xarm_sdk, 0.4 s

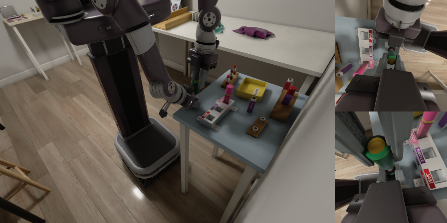R 391 82 20, -3 70 -71, 100 3 -1, 24. L 392 95 110, 1 -17 -98, -100 -4 0, 24. Base. Camera 761 -324 490, -59 43 -68, 63 77 -7
right.set_servo_cartesian([390.8, 81.9, 19.6, -179.3, -44.7, 91.4])
right.set_gripper_position(218)
left.set_servo_cartesian([391.6, 95.2, 110.1, -179.9, -10.0, -87.8])
left.set_gripper_position(215)
base.move(0.0, 0.0, 0.0)

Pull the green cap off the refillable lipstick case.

right.set_servo_cartesian([391.3, 82.1, 19.8, -179.5, -44.6, 91.4])
right.set_gripper_position(3)
left.set_servo_cartesian([387.8, 129.6, 105.1, -180.5, -9.7, -87.7])
left.set_gripper_position(3)
base.move(-0.1, 0.1, 0.0)
